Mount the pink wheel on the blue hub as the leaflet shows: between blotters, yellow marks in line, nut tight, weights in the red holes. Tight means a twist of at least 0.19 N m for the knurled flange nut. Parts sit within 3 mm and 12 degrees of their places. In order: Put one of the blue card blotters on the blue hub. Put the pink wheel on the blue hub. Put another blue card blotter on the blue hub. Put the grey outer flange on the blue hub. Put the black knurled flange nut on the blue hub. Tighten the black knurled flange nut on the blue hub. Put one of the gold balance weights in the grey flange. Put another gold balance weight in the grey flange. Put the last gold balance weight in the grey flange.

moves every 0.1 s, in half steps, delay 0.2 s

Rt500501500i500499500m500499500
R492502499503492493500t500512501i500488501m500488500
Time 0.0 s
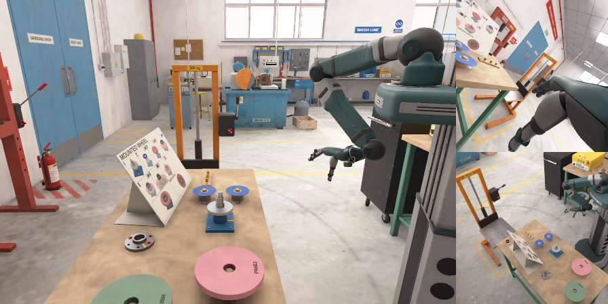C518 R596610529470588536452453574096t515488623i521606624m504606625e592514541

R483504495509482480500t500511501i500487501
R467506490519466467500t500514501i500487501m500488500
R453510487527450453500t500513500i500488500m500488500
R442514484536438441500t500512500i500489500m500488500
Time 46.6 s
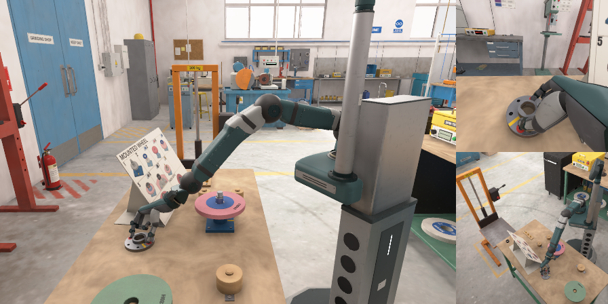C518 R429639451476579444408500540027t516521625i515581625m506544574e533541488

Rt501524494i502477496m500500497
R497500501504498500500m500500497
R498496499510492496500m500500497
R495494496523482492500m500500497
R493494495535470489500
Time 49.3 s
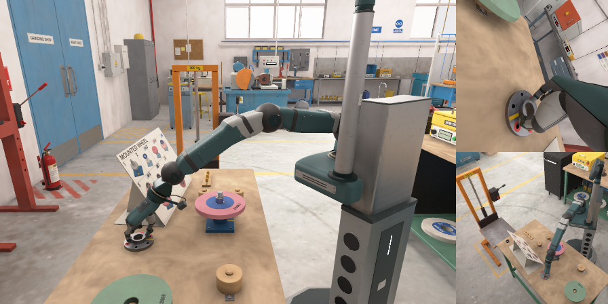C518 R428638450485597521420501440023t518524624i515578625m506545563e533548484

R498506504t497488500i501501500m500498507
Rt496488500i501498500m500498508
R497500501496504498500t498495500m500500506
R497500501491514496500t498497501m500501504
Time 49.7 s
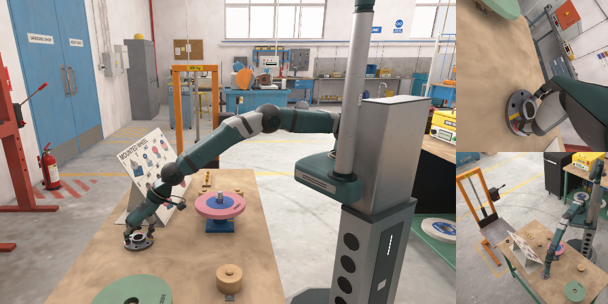C518 R428638451485597521420501440033t517515624i515582625m506543568e533548484

R497498503482524490500
R498498506475536487500t499499501
R498500506471544488500m500500501
R498502506476536490500t501499500
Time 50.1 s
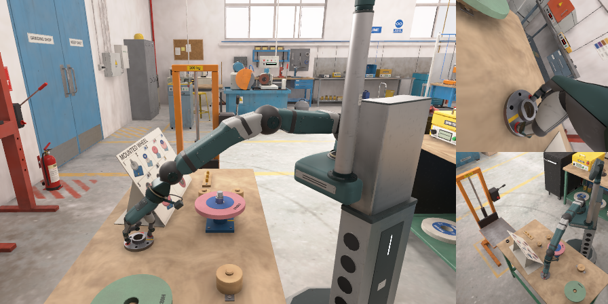C518 R428638451492599514413500450034t514513624i515580625m506544573e532550485

R498504504485524494500
R499504502493512497500t503500500i500499500
Rt503506500i500494500m500500499
Rt504511499i501490499m500500497
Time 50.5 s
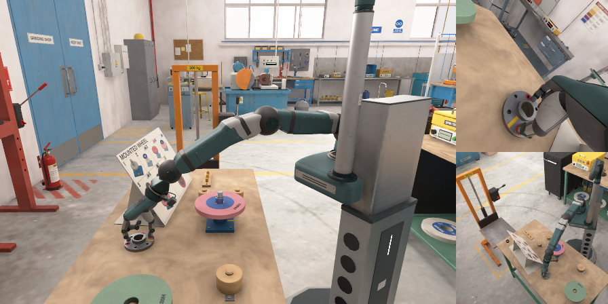C518 R427638451500600500404500471034t512512624i515580625m506544574e532550486

Rt503512499i501489499
R502504501t503507499i501495499m500500497
Ri501495500m500500497
R502504501500500500500t501502500i500497500m500500497
R502502501494508498500t501500500i500498500m500500497
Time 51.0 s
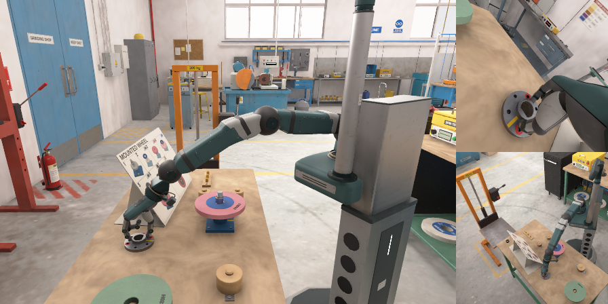C518 R427638451500600500404500472025t514519624i515574625m506544571e532550486

R502500501488516497500m500500499
R501502503488516497500t502499500i500499500m500500501
R501504503492510499500m500500502
Rt503499500m500500503
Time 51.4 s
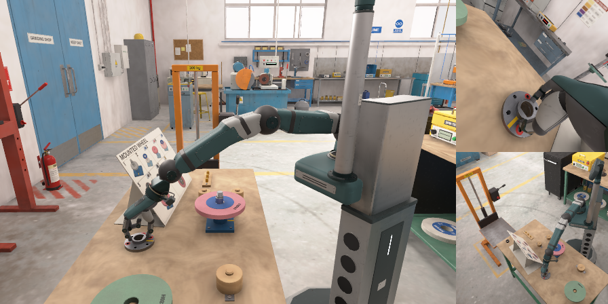C518 R428638451501600495402500479025t513519624i516575625m506544568e532549486

Rt503499501
Rm500500502
hold
R501504498500500500500t503501500i500498500m500500501
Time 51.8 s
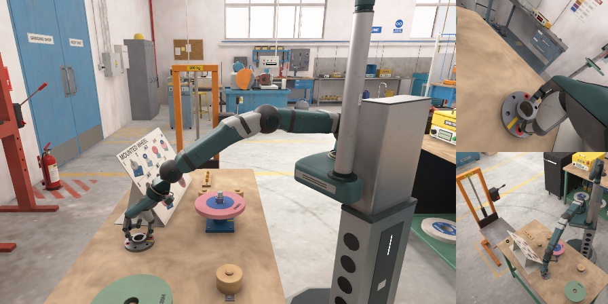C518 R428638451501600492402500482025t513519624i515575625m506544571e532549486

Rt503507499i500491499
Rt504515497i501483497m500500497
Rt505517497i502483496
Rt504519496i503481495m500500497
R503502497502496501500t504520496i503480495m500500497
R505500493506490501500t503521496m500500497
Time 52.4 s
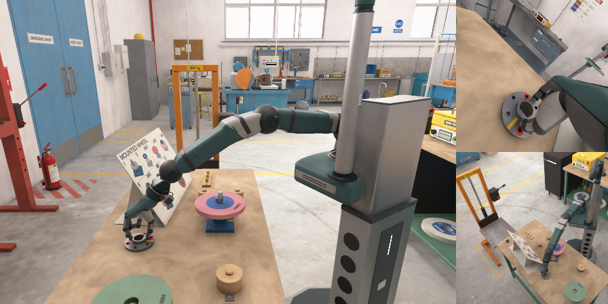C518 R428638451501600492402500482023t514520624i515572625m506544569e532549486

R505500493510484502500t503521495i502479494m500500497
R502500494512482503500
R501500498507488503500i502478494m500501497
hold
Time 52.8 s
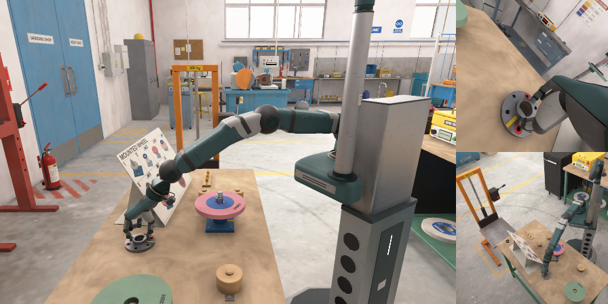C518 R428638450501600499404500473022t515521624i515572625m506544565e532550486

hold
R501502498507490503500t500514497i503485497m500501498
R502502496513480505500t499508499i502490499
R502502496515478506500t498510498i502489498m500500499
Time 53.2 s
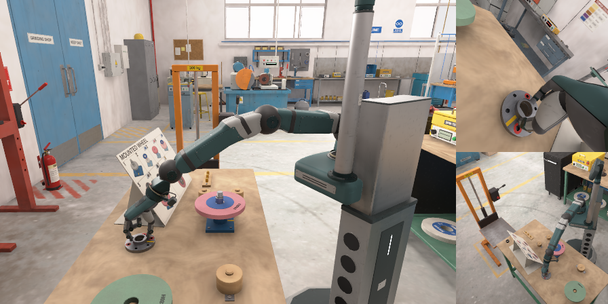C518 R428638450499600502405500469022t516521624i514572625m506545563e532550485

R501502498511484505500t498512498i503486497
R501502498506490502500t498514497i503484496m500500501
Rt498516496i503482495
Rt499519496i503480495
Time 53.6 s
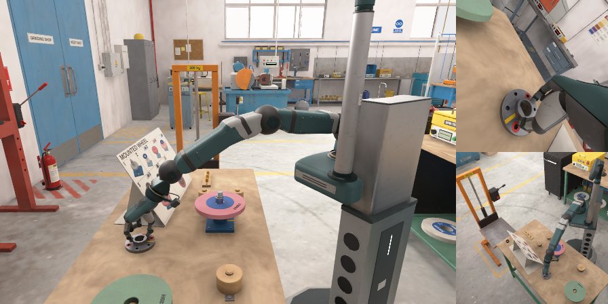C518 R428638450496600509409500459023t516521624i515572625m506545562e532550485

Rt499521495i503478494
Rt499516496i502483496
Rt500505499i501494499
Rt500499500i500501500
R503502499t500497500i500503500
Rt500495500i500505500
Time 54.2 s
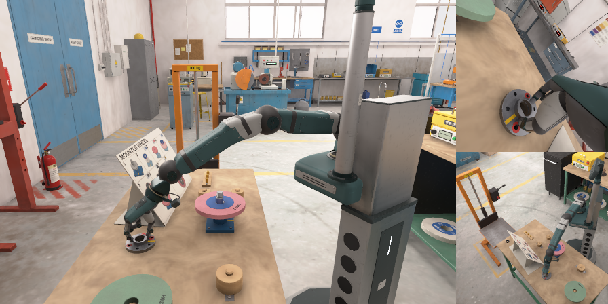C518 R428638450496599509409500458023t515521624i515572625m506545563e532550485

R502502496t500493500i500506500m500499505
Ri500507500m500498507
R501502498t500497500i500506500m500498507
R503502499i500505500m500500506
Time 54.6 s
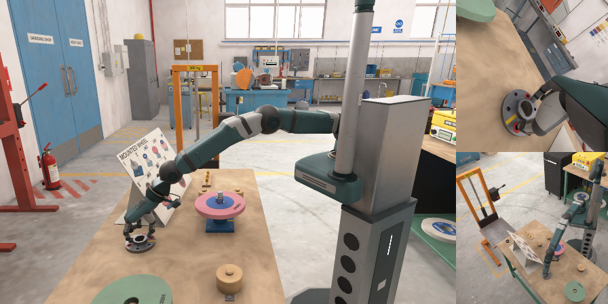C518 R429638450496599509409500458031t515515624i515577625m506545565e532549485

Rm500500505
R503502499i501503501
R501502498
R501502498i501501501
